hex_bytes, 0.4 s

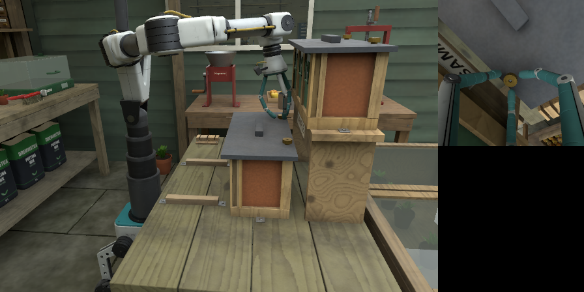R 211 294 1059, 17 98 -6, -17 9 98, 39, tips 0 -27 199, 21 12 198, -22 14 199. Base. Camera 500, -1 36 93, 100 2 0

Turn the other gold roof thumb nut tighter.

80B8027D17A37CC5DEBD680080080081F81C818800800800800800800
